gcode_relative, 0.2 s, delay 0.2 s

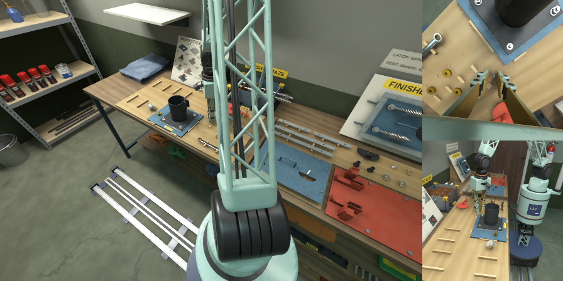R 445 -490 31, 0 0 -100, 69 -72 0, 24. Base. Camera 23 145 678, 37 -56 -74, -83 -55 0

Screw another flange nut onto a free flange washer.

G91 G1 X0.0 Y0.0 Z0.0 A0.0 B0.0 C0.2 S0.0
